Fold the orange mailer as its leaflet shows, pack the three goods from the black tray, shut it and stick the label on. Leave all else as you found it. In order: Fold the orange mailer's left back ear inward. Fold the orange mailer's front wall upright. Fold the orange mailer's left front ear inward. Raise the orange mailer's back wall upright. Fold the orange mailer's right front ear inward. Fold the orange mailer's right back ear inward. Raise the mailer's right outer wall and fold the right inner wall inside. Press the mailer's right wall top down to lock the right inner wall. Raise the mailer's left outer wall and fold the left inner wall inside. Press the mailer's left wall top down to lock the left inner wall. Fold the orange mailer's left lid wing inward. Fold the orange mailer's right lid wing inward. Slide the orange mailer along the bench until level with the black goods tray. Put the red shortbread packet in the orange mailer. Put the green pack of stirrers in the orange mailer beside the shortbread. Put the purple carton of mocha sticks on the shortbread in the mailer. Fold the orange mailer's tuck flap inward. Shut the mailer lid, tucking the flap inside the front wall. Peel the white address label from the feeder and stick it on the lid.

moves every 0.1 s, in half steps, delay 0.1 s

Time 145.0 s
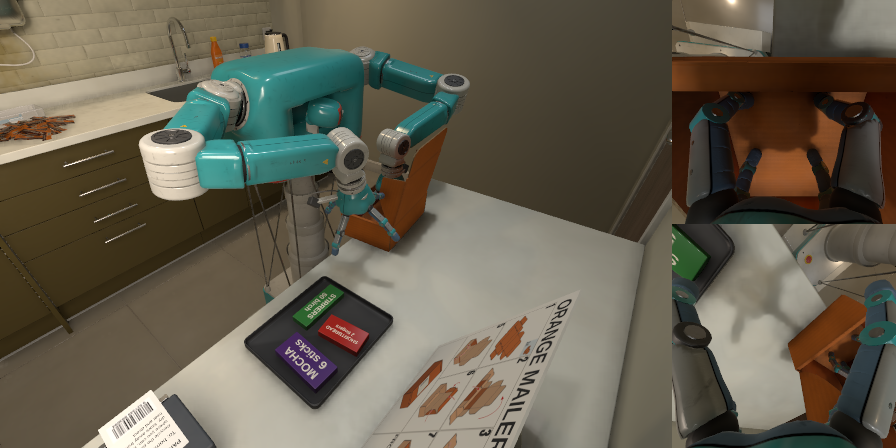C535 R512616406514597519557476578126t500405608i593500610m500599606r404500608e436556373 L535641463499600499599501516085t500550623i550500623m500452623r451500623e585570514

R501496466498488502500 Lm500491500
R507498454496488502500m500499500e506492500 Lr498500500
R512498449496488504500
R509498467498492502500
Lm500490500
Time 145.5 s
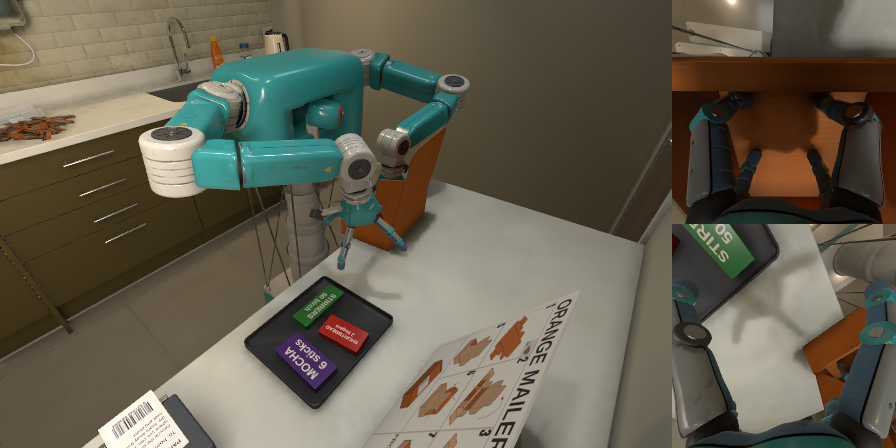C535 R513616396510598518549479584126t500405608i593500610m500592612r404500608e437555373 L535641463499600499599501517085t500550623i550500623m500451623r451500623e585570513

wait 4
R500498498
R500500498
hold
hold
Li499500500
